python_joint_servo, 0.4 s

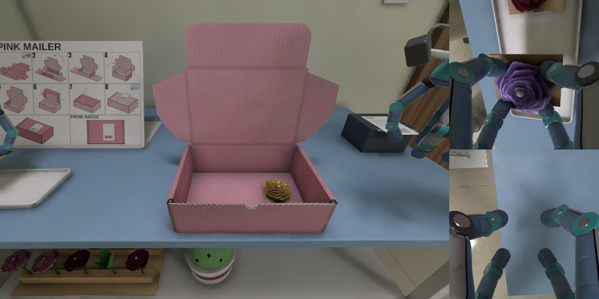R joints 49 68 -45 120 83 -88 105, 397 -280 154, 4 12 -99, 69 -72 -6, 45, tips 0 -29 123, 29 0 123, 0 29 123, -29 0 123. L joints 66 66 -75 72 -89 91 60, 468 466 93, -27 10 -96, 74 65 -14, 43, tips 0 28 123, 31 0 123, 0 -28 123, -24 0 122. Torso joints 452. Base. Head 0 32. Camera 166 0 287, 85 0 -53, 0 -100 0
right.servo_j([0.855, 1.190, -0.788, 2.100, 1.454, -1.542, 1.832])
right.gripper.move(0.045)
right.move_thumb(0.000, -0.029, 0.123)
right.move_index(0.029, 0.000, 0.123)
right.move_middle(0.000, 0.029, 0.123)
right.move_ring(-0.029, 0.000, 0.123)
left.servo_j([1.145, 1.145, -1.313, 1.260, -1.545, 1.585, 1.045])
left.gripper.move(0.043)
left.move_thumb(0.000, 0.028, 0.123)
left.move_index(0.031, 0.000, 0.123)
left.move_middle(0.000, -0.028, 0.123)
left.move_ring(-0.024, 0.000, 0.122)
torso.move(0.452)
base.move(0.000, 0.000, 0.000)
head.move(-0.001, 0.557)

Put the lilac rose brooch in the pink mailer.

right.move_thumb(0.000, -0.029, 0.124)
right.move_index(0.029, 0.000, 0.124)
right.move_middle(0.000, 0.029, 0.124)
right.move_ring(-0.029, 0.000, 0.124)
left.servo_j([1.148, 1.143, -1.312, 1.275, -1.544, 1.588, 1.062])
left.gripper.move(0.029)
left.move_thumb(0.000, 0.018, 0.119)
left.move_index(0.013, 0.000, 0.117)
left.move_middle(0.002, -0.011, 0.116)
left.move_ring(-0.011, 0.000, 0.117)
base.move(0.000, 0.000, 0.001)
